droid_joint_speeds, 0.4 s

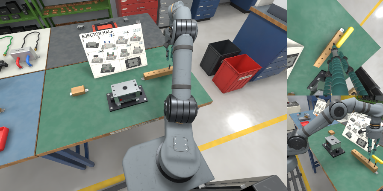R joints 23 -2 49 56 -29 87 -36, 648 -259 144, 1 -7 -100, -18 -98 7, 26. Torso joints 775. Base. Camera 8 146 748, 54 -18 -82, -31 -95 0

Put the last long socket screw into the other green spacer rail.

[0.00, 0.02, 0.21, -0.01, 0.09, -0.23, 0.08, 0.81, -0.001, 0.000, 0.000, 0.000]
